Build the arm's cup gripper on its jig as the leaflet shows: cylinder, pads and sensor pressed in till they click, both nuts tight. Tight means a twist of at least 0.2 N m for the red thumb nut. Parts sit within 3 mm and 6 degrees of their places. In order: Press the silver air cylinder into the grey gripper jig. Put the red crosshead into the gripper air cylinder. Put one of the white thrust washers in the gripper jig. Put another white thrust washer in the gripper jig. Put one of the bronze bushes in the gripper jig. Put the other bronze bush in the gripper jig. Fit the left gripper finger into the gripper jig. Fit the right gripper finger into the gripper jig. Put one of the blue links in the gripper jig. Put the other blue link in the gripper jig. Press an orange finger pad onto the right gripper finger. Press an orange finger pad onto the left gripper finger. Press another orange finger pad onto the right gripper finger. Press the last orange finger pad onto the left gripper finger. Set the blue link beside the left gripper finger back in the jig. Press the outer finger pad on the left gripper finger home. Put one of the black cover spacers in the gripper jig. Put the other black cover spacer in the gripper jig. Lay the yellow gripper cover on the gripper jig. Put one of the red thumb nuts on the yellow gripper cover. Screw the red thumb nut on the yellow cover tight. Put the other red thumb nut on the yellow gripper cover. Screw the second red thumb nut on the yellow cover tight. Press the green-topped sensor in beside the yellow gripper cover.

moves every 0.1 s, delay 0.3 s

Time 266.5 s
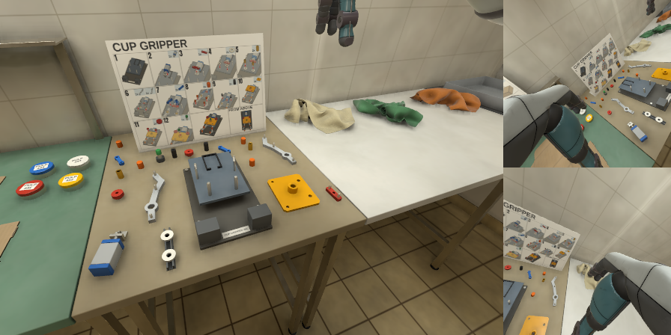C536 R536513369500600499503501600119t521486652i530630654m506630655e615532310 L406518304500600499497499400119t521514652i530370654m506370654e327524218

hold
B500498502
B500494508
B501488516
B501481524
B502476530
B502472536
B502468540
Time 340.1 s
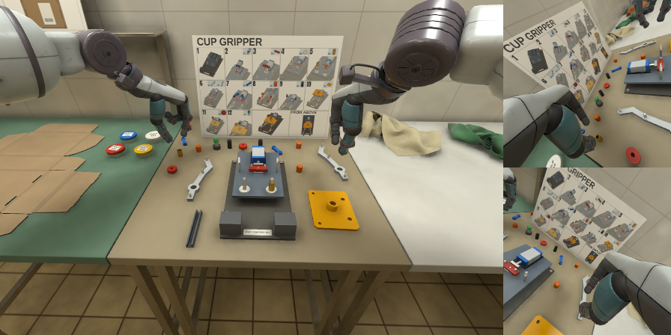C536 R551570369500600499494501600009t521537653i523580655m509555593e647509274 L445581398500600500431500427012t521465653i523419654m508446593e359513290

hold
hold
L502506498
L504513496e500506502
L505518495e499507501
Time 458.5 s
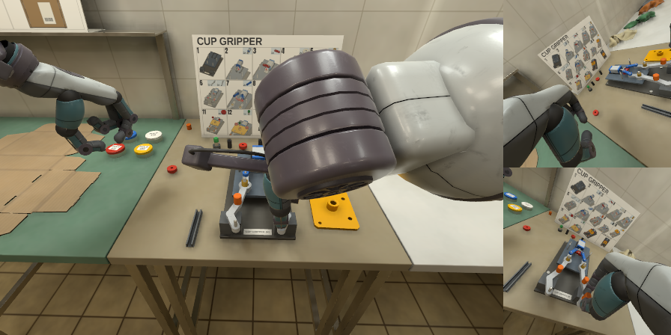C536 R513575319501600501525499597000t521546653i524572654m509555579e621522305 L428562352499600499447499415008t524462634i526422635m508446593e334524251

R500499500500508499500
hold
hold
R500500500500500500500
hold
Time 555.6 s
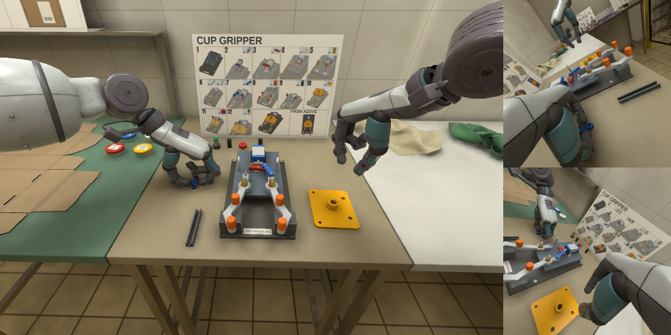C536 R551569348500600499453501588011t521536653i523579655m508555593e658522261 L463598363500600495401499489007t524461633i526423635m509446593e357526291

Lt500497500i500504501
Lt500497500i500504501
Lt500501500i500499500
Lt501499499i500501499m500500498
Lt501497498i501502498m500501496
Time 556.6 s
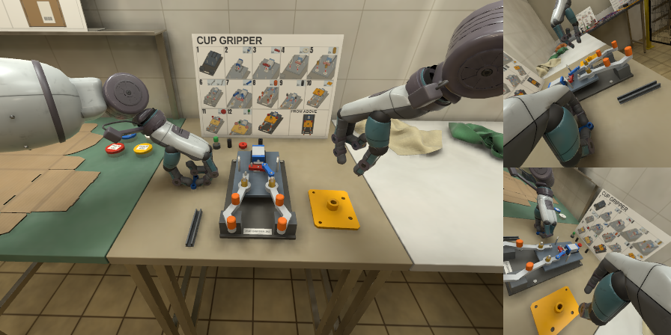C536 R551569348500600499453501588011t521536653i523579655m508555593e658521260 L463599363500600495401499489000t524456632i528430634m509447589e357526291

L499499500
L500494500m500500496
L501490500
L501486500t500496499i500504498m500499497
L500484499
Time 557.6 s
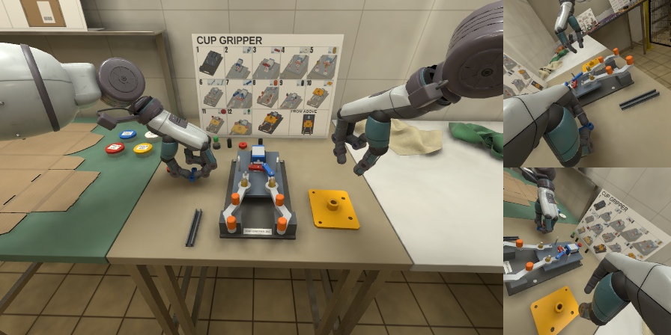C536 R551569348500600499453501588011t521536653i523579655m508555593e658521260 L463591363500600495401499489000t524456633i527430635m509446580e357523290

L536479497499513500500
L545494496499516500500
L549500496500517500500
L549501495500517500500
L542507495500514500500
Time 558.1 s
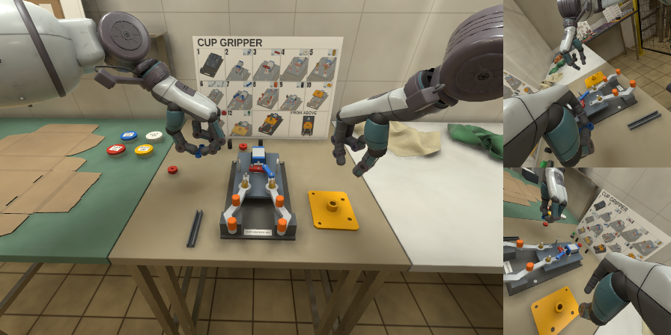C536 R551570349500600499453501588011t521536653i523579655m508555593e658522261 L472574363500600495400500500000t524456633i528431635m509444579e363518295

L534514496500511500500
L519518499500507500500
L507517500
L500510500500500499500
hold
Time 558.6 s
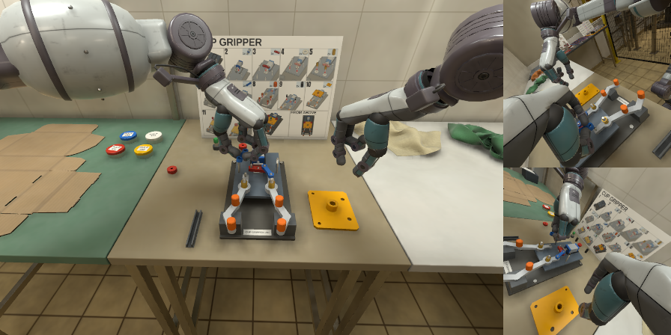C536 R551570349500600499453501588011t521536653i523579655m508555593e658522261 L495576360498600495404499528000t524456633i528431635m509444579e381518310

hold
hold
L500501501498500499500
L500501501496500498500
L500502502495499497500
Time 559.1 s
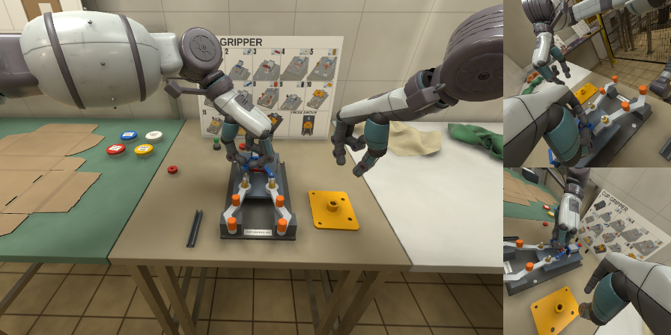C536 R551570349500600499453501588011t521536653i523579655m508555593e658522261 L497581360498600495405500530000t524456633i528431635m509444579e383520311

L500503502495499496500
L500505501496500497500
L500506501
L501505502
hold
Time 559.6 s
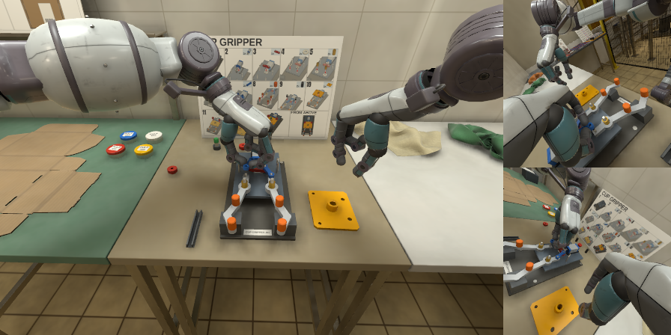C536 R551570349500600499453501588011t521536653i523579655m508555593e658522261 L498581360502599488404506529000t524456633i528431635m509444579e383523312

L500502501
hold
L500502500
hold
L501501500
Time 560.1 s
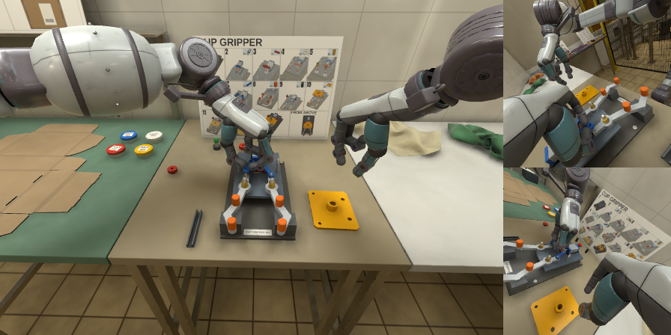C536 R551570349500600499453501588011t521536653i523579655m508555593e658522261 L498583360503599487405507529000t525456633i528431635m509444579e383525312

Lt500497499i500504497
hold
L500501500
hold
L499501499
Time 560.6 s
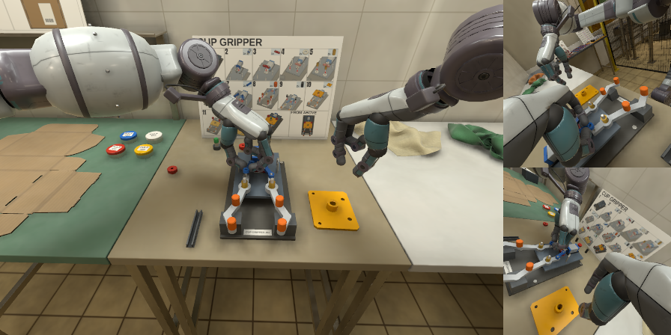C536 R551570349500600499453501588011t521536653i523579655m508555593e658522261 L498584360503599487405507529000t525456633i527431635m509444579e383525312

L499501499501500499500t500497499i501503498
L499501499502500499500t499498500i500502499m500501502e497505499
Lt500498500m500501503
L500501499502500499500m500501504
L501501500
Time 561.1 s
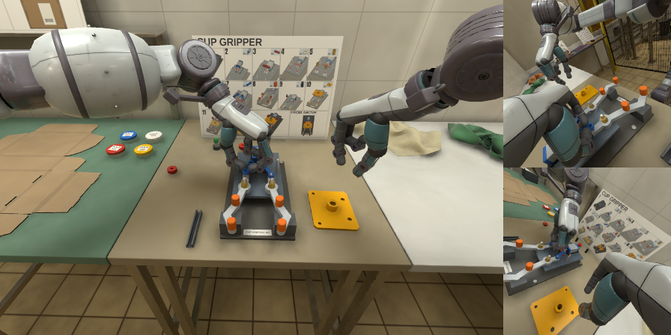C536 R551570349500600499453501588011t521536653i523579655m508555593e658522261 L497584360504599487405507529000t525456633i527431635m509444579e382525312

L501501500501500499500t500497499
L500501501502500499500i500503499
hold
L499501500502500499500
L500502499503500499500
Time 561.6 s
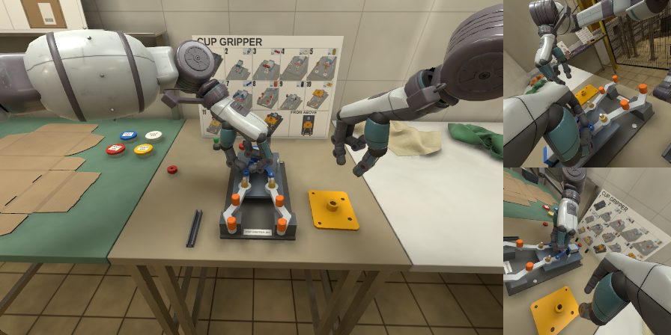C536 R551570349500600499453501588011t521536653i523579655m508555593e658522261 L498584360505599490405508529000t524456634i527431635m509445583e381526311

hold
L500501500i501503498
hold
Lm500500499
hold
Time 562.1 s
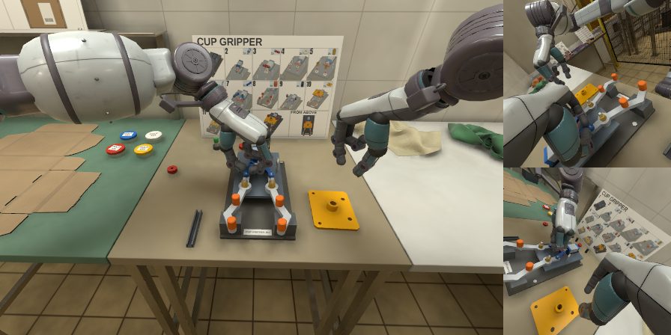C536 R551570349500600499453501588011t521536653i523579655m508555593e658522261 L498585360507600494405508530000t524456634i527431635m509445583e379526310

hold
L499501500495505503500t500496498
L499501500492510505500m500500499
L500501500494508504500t501496498i500504498
Lm500499498
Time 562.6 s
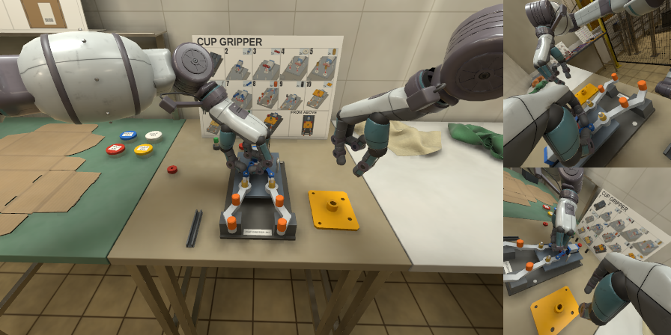C536 R551570349500600499453501588011t521536653i523579655m508555593e658522261 L498585360507600494405508530000t524456634i528431635m509445582e379526310

L500500500
Lm500499498
Lt500498499i500503499m500501500
Lm500501502
L500501501m500501504
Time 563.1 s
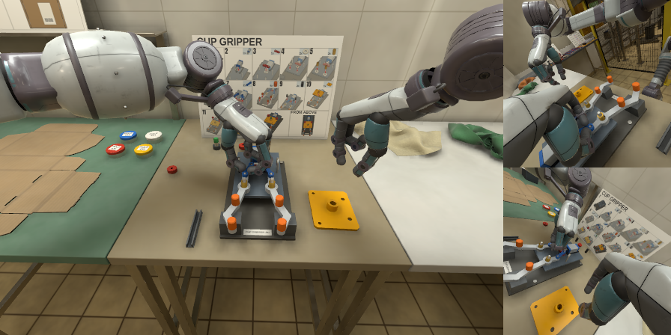C536 R551570349500600499453501588011t521536653i523579655m508555593e658522261 L497585359501599486408506538000t524456633i527431635m509444580e385526314

hold
Lm500500501
Lt500499500i500501500m500500499
Lt500501500i500499500m500500498
hold
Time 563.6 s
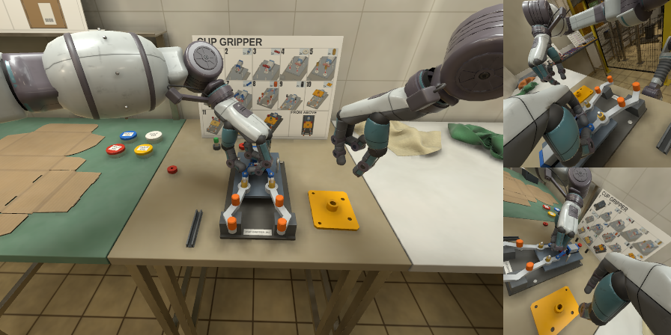C536 R551570349500600499453501588011t521536653i523579655m508555593e658522261 L497585359501599486408506538000t525456633i527431635m509445583e386526314

Lt500502500i500499500
Li500498500
Lt499504500i499496500
Lt499508501i499492500m500500503
Lt498508501i499494500m500500507
Lt499506500m499500508
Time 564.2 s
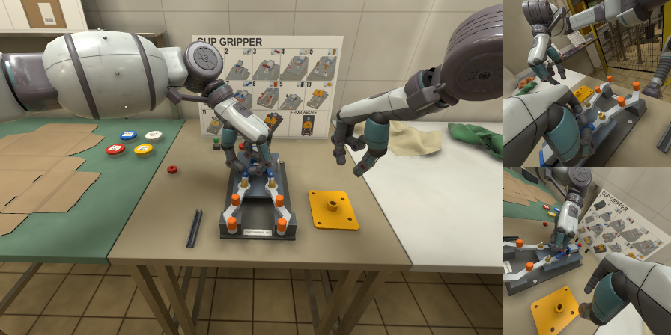C536 R551570349500600499453501588011t521536653i523579655m508555593e658522261 L497585359501599486408506538000t525457633i527429636m509445581e385526314

Lt499503499m499500507
hold
hold
Lt499499499m500500502
hold
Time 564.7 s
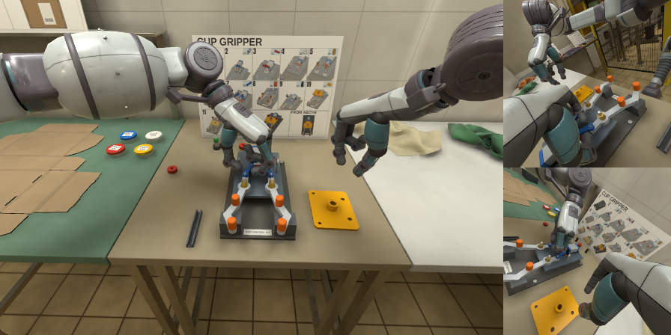C536 R551570349500600499453501588011t521536653i523579655m508555593e658522261 L497585359501599486408506538012t524466634i526422636m508446590e386527314

R499500500t500498501i500502500 L500499500t499498499
R494498497500502500500i500503500 L500491500
R486497492500505500500t500498500 L499481500t500498500
R474497486500509500500 L493469502500495500500
R463499480500513500500 L484462504501489500500t500498501
R454499476500516499500e475482536 L471472507503482500500
R450499474500517499500e467475542 L461488510504475501500t500498501
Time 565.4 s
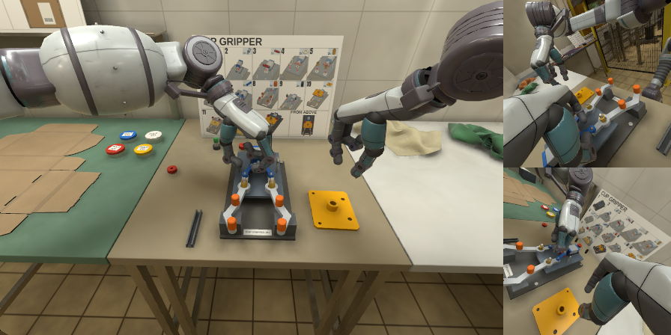C536 R548569347500600499456501590014t521534654i523582655m508555593e657521262 L497582359501599486408506538010t524464632i526422636m508446593e385525313

R448500474500517499500e459474547 L456498511504472501500t500499500
R448500474500517500500e450472549 L457499512504471502500
R449500473500518500500e441471550 L458500511503471502500
R450500474500518499500e434471549 L459499511503472502500
R454500476499516499500e433475542 L461500510503474503500
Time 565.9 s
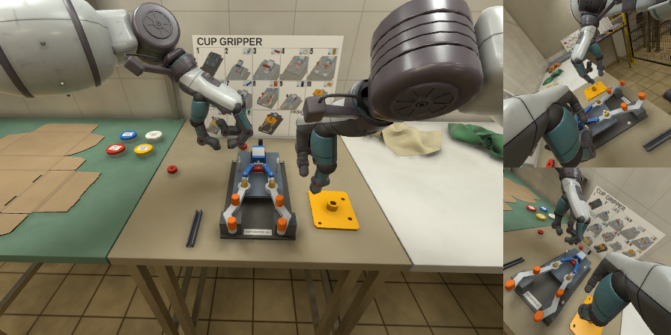C536 R525569335500600499483501599014t521534653i523582655m508555593e642511281 L481570364503600492400504503008t524462633i526422636m508446593e369516300

R459499479499514499500e438479534 L466500510503476503500
R470500484499510499500e451484523 L476500507503482503500
R481501489500506499500e467490514 L485500504502489502500
R492500495500503500500 L493500502501495501500
R498500499
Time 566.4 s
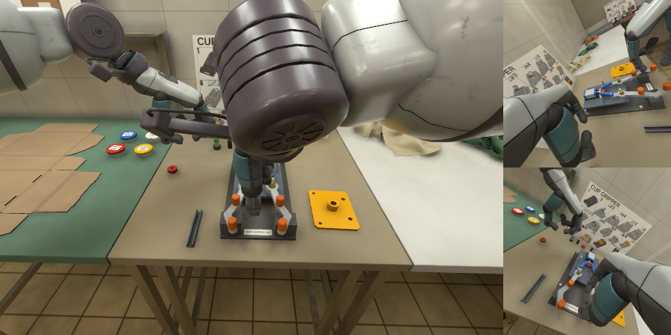C536 R500569322500600499514501599014t521534653i523582655m508555593e610498304 L460570370501600498411500454007t524462633i526422636m508446593e355511283

L501500501
L501500501500500501500
L500500500
hold
R499501500
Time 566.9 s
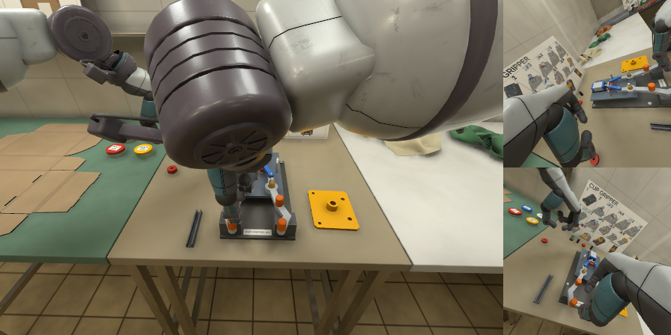C536 R494569319500600499520501598014t521534653i523582655m508555593e601495308 L456570371500600500416499445007t524462633i526422636m508446593e352510280

R497507500
R494514501
R493519501
R493519501
R496517501
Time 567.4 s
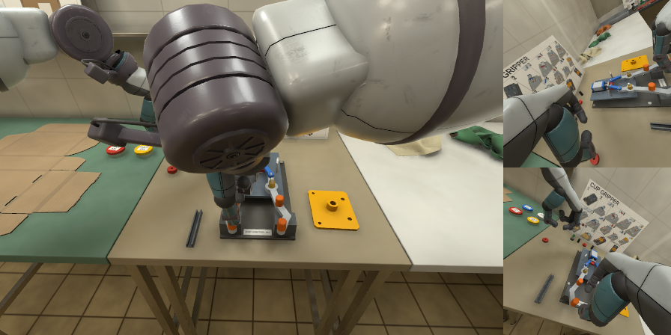C536 R493572319500600499520501598014t521534653i523582655m508555593e600497310 L456570371499600500416499445007t524462633i526422636m508446593e352509281

R499513500
R500507499
R500502500
Re498495498
Rt500502500i500498500
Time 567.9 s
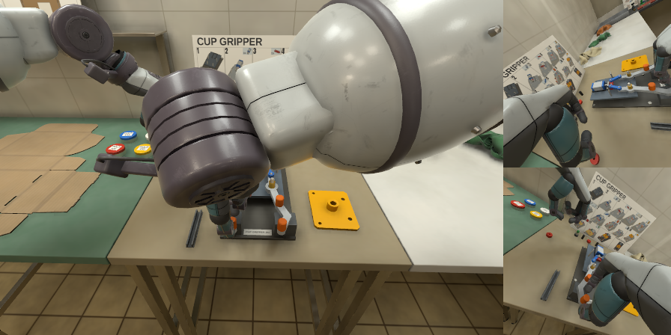C536 R491579319500600499520501598014t521534653i523582655m508555593e597501313 L456570371499600499416499445007t524462633i526422636m508446593e352509280

Rt500505500i500494500
hold
Rt500504500i500494500
Rt500504500i501494500
Ri501494500
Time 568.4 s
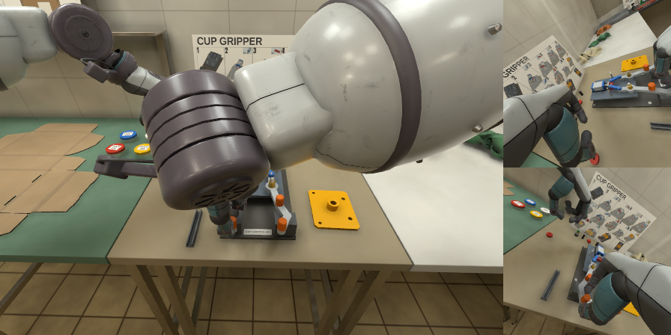C536 R491579319500600499520501598009t521537653i523579655m508555593e596500312 L456570371499600499416499445007t524462633i526422636m508446593e353509280

Rt500504500i500499499
Rt500501500i500497499
Rt501504499i501493498m501500499
Rt501507498i502490498m501499496
Rt501508498i502488497
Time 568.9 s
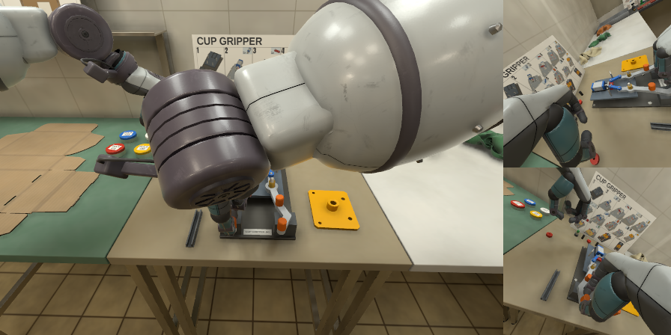C536 R491579320500600499520501598003t521541653i524574655m508555593e596500312 L456570371499600499416499445007t524462633i526422636m508446593e352509280

Rm500500496
Rt500509498m500500496
Rm500500496
Rt501509497m500500496
Rt501507498i501492497
Rt500502499i500497499m500500501
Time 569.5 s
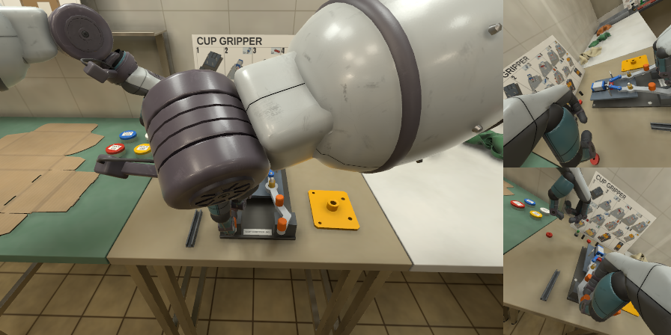C536 R491579320500600499520501598001t521541653i524572655m509554587e596500312 L456570371499600499416499445007t524462633i526422636m508446593e352509280

Rt500499500i500501500m500500503
hold
Rt500499500m500500501
Rt500499500i500501500
Rt500497500i500502499
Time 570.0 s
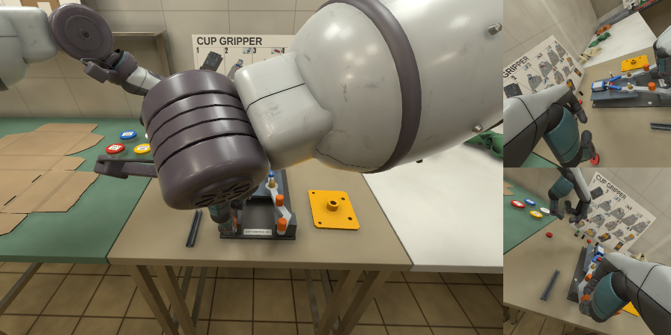C536 R491579319500600499520501598003t521540653i524574656m509554586e596500312 L456570371499600499416499445007t524462633i526422636m508446593e352509280

Rt500494500i499508499m500500502
Rt500495500i499506499m500500503
Rt500498500
Rt500501500i500500501m500500503
Ri500499500m500500503
Ri500499500
Rm500500502
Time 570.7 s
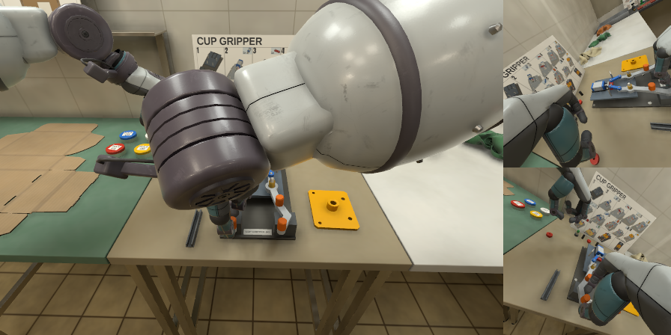C536 R491579319500600499520501598012t521535653i523581655m509554590e596500312 L456570371499600499416499445007t524462633i526422636m508446593e352509280

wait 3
Rt500501500i500499500
Rt500505500i500495500
hold
Rt500504500i501495500
Rt500504500i501495500
Rt500501500i501495500
Rt500502499i500498499
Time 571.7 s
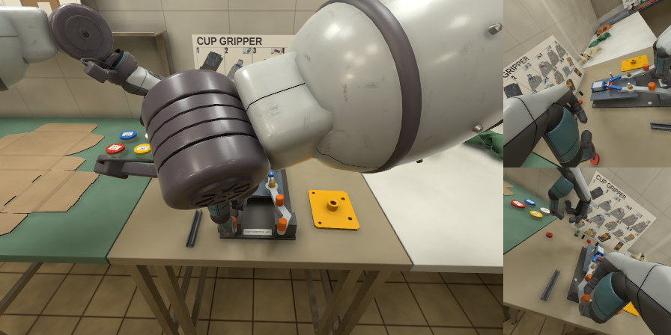C536 R491579319500600499520501598005t521540653i524576655m509554593e596500312 L456570371499600499416499445007t524462633i526422636m508446593e352509280

Rt501505498i501495498m500500498
Rt501509497i501492497m500499496
hold
Ri501492497m500500496
Rm500500496
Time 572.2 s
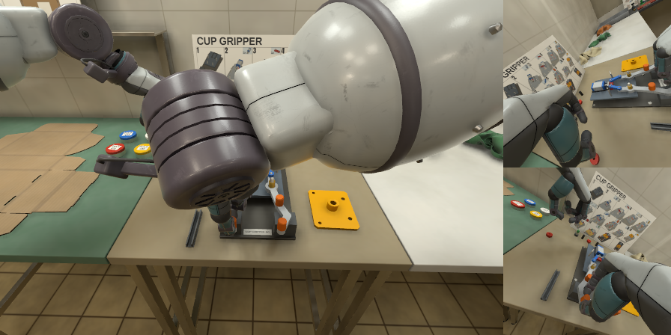C536 R491579319500600499520501598002t521541653i524573655m509554592e596500312 L456570371499600499416499445007t524462633i526422636m508446593e352509280

Rm500500496
Ri501492498m500500496
hold
Rm500500496
R502500500
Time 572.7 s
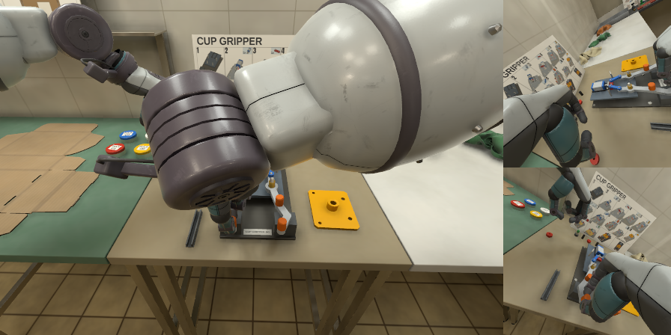C536 R491579319500600499520501598001t521542652i524573654m509554586e596500312 L456570371499600499416499445007t524462633i526422636m508446593e352509280

R504500500
Rm500501498
R501500500500501499500
hold
R500500501500500500500t501506499i501494498m500501499
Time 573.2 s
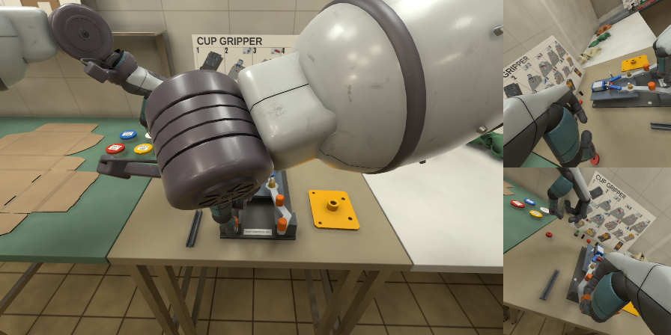C536 R492579319500600499520501598001t521542652i524573655m509554581e597500312 L456570371499600499416499445007t524462633i526422636m508446593e353509280

Rt500502500i500498500m500500501
Rt501500500i500501500m500499501
Rt500500499
Rt500499500i500501500
Rt500499500i500501500
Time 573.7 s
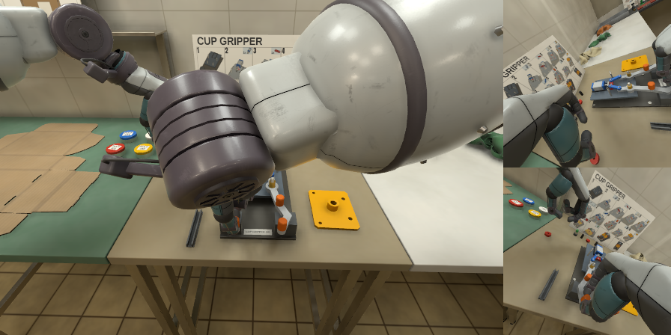C536 R492579320500600499520501598002t521541653i524573655m509555579e597500312 L456570371499600499416499445007t524462633i526422636m508446593e352509280

Rt500497500i499503500
hold
Ri499503500m500500503
Ri500503500m500500506
Rt501499501m500500504
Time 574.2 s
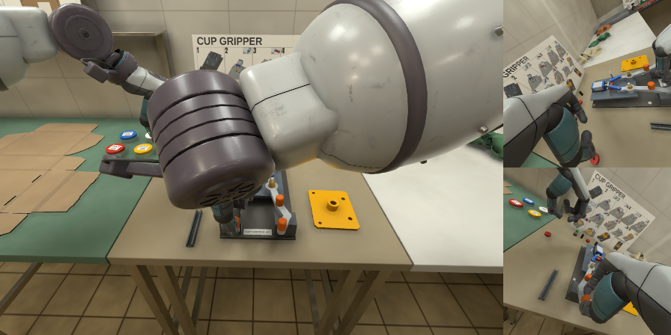C536 R492579320501600499520501598005t521539653i524576655m509554580e597500312 L456570371499600499416499445007t524462633i526422636m508446593e352509280

Ri500501500m499500508
hold
Rt500499500m500501506
hold
R500498500t500499500i500501500
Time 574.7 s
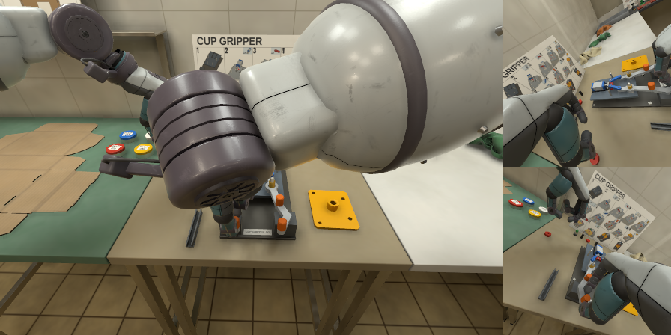C536 R492579320500600499520500598009t521537653i523580655m509554586e597500312 L456570371499600499416499445007t524462633i526422636m508446593e352509280

R500491500t500498500i500502500
R500484504500498500500t500499500
R503483518500493500500
R507486535500488500500
R510492548500483500500e534511486
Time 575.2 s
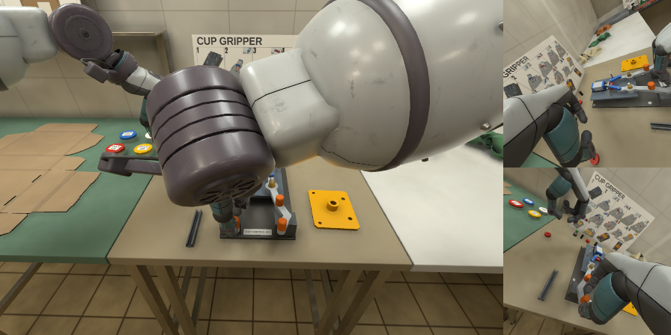C536 R492577320500600499520500598011t521536653i523581655m509555592e598499311 L456570371499600499416499445007t524462633i526422636m508446593e352509280

R511498556500480501500e534516486
R511500559500480501500e532519488
R511500559501480501500e527519490
R511501558501479501500e520520493
R512501559501479501500e514519496
